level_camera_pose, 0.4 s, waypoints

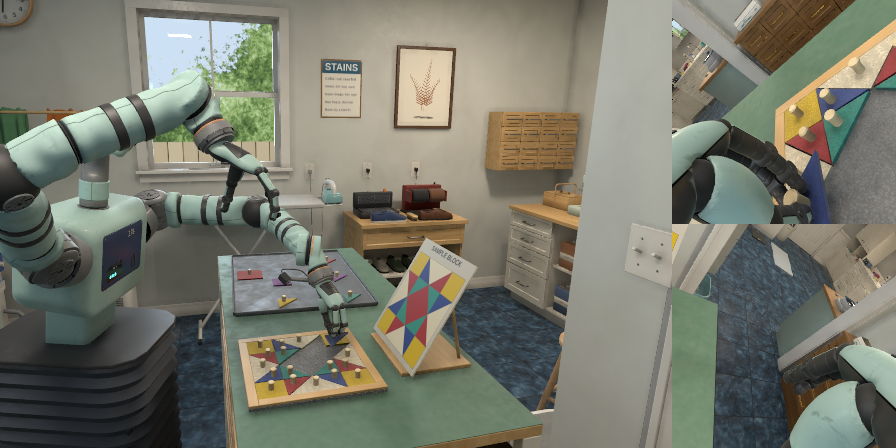R -142 160 775, 0 100 0, 91 0 -41, 81, tips 13 -10 103, 18 89 104, 3 90 105. L 0 499 1026, 7 100 -6, -62 9 78, 6, tips 13 -29 104, 20 -48 105, 5 -48 105. Base. Camera 1447, 0 23 97, 100 -1 0
R465540444500600500591500459081t500500500i500500500m500500500 L500625507507600494438509578006t500500500i500500500m500500500 B500500500

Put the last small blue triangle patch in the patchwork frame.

L500629506504600495439506579005i500501500
